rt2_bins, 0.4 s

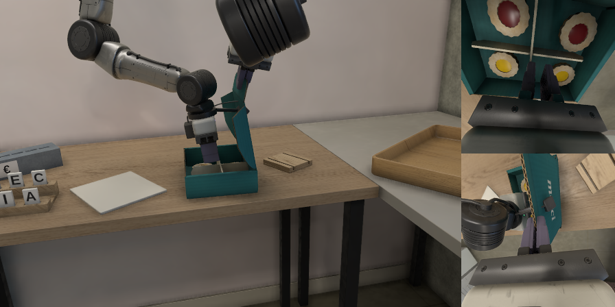R 237 -51 1047, -13 39 -91, 93 -26 -24, 2. L 160 -18 868, 12 -4 -99, -31 -95 0, 13. Base. Camera -139 -894 1181, 35 88 -32, 92 -39 -4

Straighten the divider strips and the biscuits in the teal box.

0 128 128 128 128 128 128 254 119 126 131 135 134 19 115 128 128 128
